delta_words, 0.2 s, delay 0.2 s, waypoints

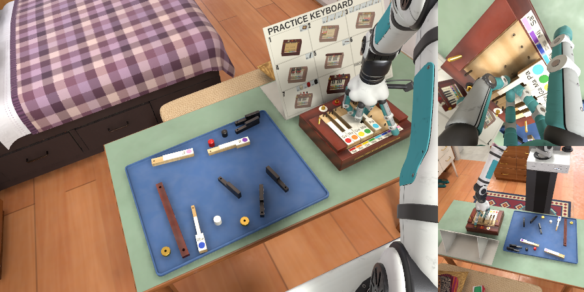R 318 744 689, 3 100 9, -91 6 -40, 9, tips 0 -16 148, 102 -33 138, 7 8 147, -8 9 145, -97 -32 142. Base. Camera 826, -10 77 63, 99 13 0

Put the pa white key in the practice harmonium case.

R down 1 tipaway 0 open 12t500498499i500500500m504507501r496506501l499500499 B500500500
